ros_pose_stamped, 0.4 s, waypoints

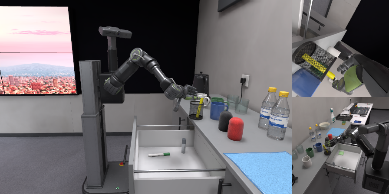R 574 -261 982, 97 9 -24, -9 100 0, 28, tips 16 27 113, 24 70 114, 7 74 114, -11 74 112, -28 75 99. Camera 253 -1190 1208, 3 97 -23, 100 -3 0
pose: {position: {x: 0.5744, y: -0.2615, z: 0.9824}, orientation: {x: -0.035, y: 0.786, z: 0.027, w: 0.616}}
gripper: {position: 0.0284}
thumb: {thumb_x: 0.0159, thumb_y: 0.0270, thumb_z: 0.1133}
index: {index_x: 0.0244, index_y: 0.0697, index_z: 0.1136}
middle: {middle_x: 0.0070, middle_y: 0.0735, middle_z: 0.1140}
ring: {ring_x: -0.0109, ring_y: 0.0738, ring_z: 0.1116}
little: {little_x: -0.0280, little_y: 0.0749, little_z: 0.0989}

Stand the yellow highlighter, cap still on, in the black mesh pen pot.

pose: {position: {x: 0.5054, y: -0.2674, z: 1.0200}, orientation: {x: -0.036, y: 0.786, z: 0.028, w: 0.616}}
gripper: {position: 0.0601}
thumb: {thumb_x: 0.0159, thumb_y: 0.0110, thumb_z: 0.1133}
index: {index_x: 0.0254, index_y: 0.0887, index_z: 0.1126}
middle: {middle_x: 0.0060, middle_y: 0.0896, middle_z: 0.1140}
ring: {ring_x: -0.0109, ring_y: 0.0888, ring_z: 0.1116}
little: {little_x: -0.0280, little_y: 0.0879, little_z: 0.0949}
